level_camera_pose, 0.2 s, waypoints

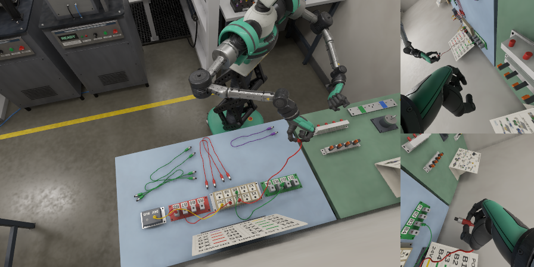R 379 801 377, -1 82 -58, 100 -1 -3, 3, tips 18 33 107, 19 58 109, 7 45 62, -10 43 56, -22 42 51. L 731 965 649, 42 17 -89, 90 -1 43, 15, tips 17 -26 106, 18 -67 107, 6 -43 74, -10 -40 66, -21 -39 60. Base. Camera 2021, -3 88 47, 100 3 0
R595700344499582442600499497003t500500500i500500500m500500500r500500500l500500500 L683741412542517411590499543015t500500500i500500500m500500500r500500500l500500500 B500500500

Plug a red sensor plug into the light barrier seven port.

R595700344499582442600499497000t501507497i501492496 Li500499500m500500501
